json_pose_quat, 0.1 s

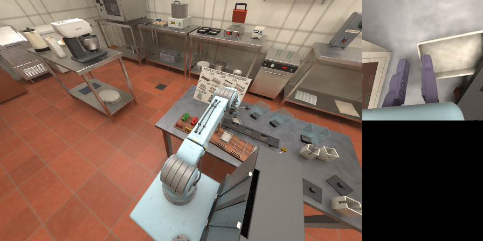R -53 -708 29, -35 -23 -91, -54 84 0, 20. Base. Camera -20 119 778, 34 -55 -76, -85 -52 0
{"arm": {"position": [-0.053, -0.708, 0.029], "rotation": [0.207, 0.275, -0.937, 0.062], "gripper": 0.020}, "base": [0.000, 0.000, 0.000]}

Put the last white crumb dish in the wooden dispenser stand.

{"arm": {"position": [-0.052, -0.710, 0.023], "rotation": [0.207, 0.276, -0.937, 0.062]}}
